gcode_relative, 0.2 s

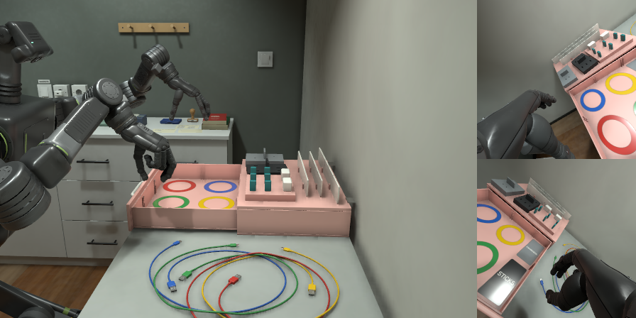R 488 -195 974, 0 0 -100, 100 0 0, 29, tips 15 23 124, 24 66 126, 6 69 126, -10 40 66, -21 39 60. L 536 226 1030, 0 0 -100, -100 0 0, 96, tips 15 12 123, 21 -106 124, 4 -106 125, -13 -107 122, -28 -104 102. Base. Camera 670 -1152 1324, 2 95 -31, 100 -2 0

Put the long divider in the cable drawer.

T1 G91 G1 X-0.9 Y0.0 Z0.9 A0.0 B0.0 C0.0 S15.8
T1 M100 (thumb) 0.0 5.8 0.1
T1 M100 (index) 0.1 0.5 0.1
T1 M100 (middle) 0.0 -1.7 0.1
